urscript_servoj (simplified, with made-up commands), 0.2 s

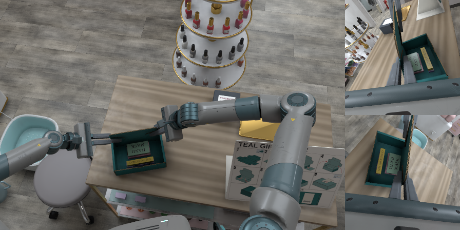R joints 79 40 -104 112 -116 40 -11, 587 -54 159, 24 52 -82, 96 -3 27, 7. L joints 71 48 -104 96 -36 25 -104, 595 90 148, 11 -85 -52, -96 4 -28, 8. Torso joints 835. Base. Camera 34 -37 1339, 46 -8 -88, -20 -98 -1
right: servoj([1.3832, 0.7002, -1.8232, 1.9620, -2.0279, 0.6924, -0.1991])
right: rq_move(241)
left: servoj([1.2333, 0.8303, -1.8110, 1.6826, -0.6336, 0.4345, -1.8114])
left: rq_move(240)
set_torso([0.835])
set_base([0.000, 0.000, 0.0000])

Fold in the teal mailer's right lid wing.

right: servoj([1.3681, 0.7157, -1.8081, 1.9970, -2.0959, 0.7013, -0.1501])
right: rq_move(198)
left: servoj([1.2283, 0.8332, -1.8066, 1.6850, -0.6289, 0.4284, -1.8108])
left: rq_move(255)
set_base([0.000, 0.000, -0.0003])
